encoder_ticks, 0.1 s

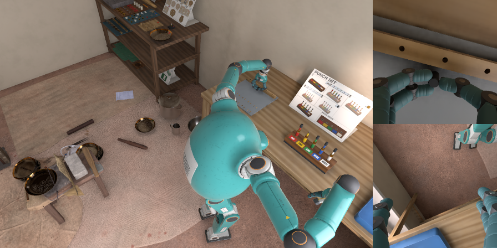R joints 121 120 -97 131 -71 93 124, 277 -403 238, 0 0 -100, 0 100 0, 126, tips 0 -75 146, 12 74 147, -12 74 147. L joints 59 76 -59 50 -88 78 -67, 466 627 20, -3 5 -100, 60 -80 -6, 7, tips 0 14 130, 12 -12 131, -12 -9 131. Torso joints 472. Base. Camera -386 -714 1306, 14 65 -75, 98 -21 0
3419,3414,939,3543,1241,3101,3464,126,0,-75,146,12,74,147,-12,74,147,2723,2915,1378,2616,1045,2934,1290,7,0,14,130,12,-12,131,-12,-9,131,472,0,0,2048

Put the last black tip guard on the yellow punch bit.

3419,3414,939,3543,1241,3101,3464,126,0,-75,146,12,74,147,-12,74,147,2723,2915,1377,2616,1045,2934,1290,0,0,8,126,12,-7,128,-12,-7,129,472,0,0,2048
